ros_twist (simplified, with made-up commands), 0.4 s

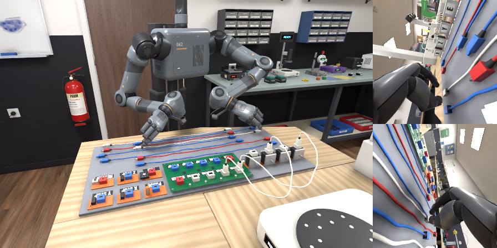R 337 -381 42, -21 -68 -70, 80 -54 28, 0, tips 17 37 124, 24 56 125, 6 44 75, -13 40 67. L 509 93 46, 27 66 -71, -96 9 -28, 11, tips 16 -27 123, 25 -65 124, 6 -44 75, -13 -40 67. Base. Camera 1033 -676 444, -74 53 -41, 58 81 -1

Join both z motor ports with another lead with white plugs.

right_twist: {linear: {x: -0.001, y: -0.002, z: -0.039}, angular: {x: 0.00, y: 0.00, z: 0.01}}
right_gripper: {position: 0.000}
right_thumb: {thumb_x: 0.000, thumb_y: -0.003, thumb_z: 0.000}
right_index: {index_x: 0.000, index_y: 0.003, index_z: 0.000}
right_middle: {middle_x: 0.000, middle_y: 0.000, middle_z: 0.000}
right_ring: {ring_x: 0.000, ring_y: 0.000, ring_z: 0.000}
left_twist: {linear: {x: 0.000, y: 0.000, z: 0.000}, angular: {x: 0.00, y: 0.00, z: 0.00}}
left_gripper: {position: 0.011}
left_thumb: {thumb_x: 0.000, thumb_y: 0.000, thumb_z: 0.000}
left_index: {index_x: 0.000, index_y: 0.000, index_z: 0.000}
left_middle: {middle_x: 0.000, middle_y: 0.000, middle_z: 0.000}
left_ring: {ring_x: 0.000, ring_y: 0.000, ring_z: 0.000}
cmd_vel: {linear: {x: 0.000, y: 0.000}, angular: {z: 0.000}}
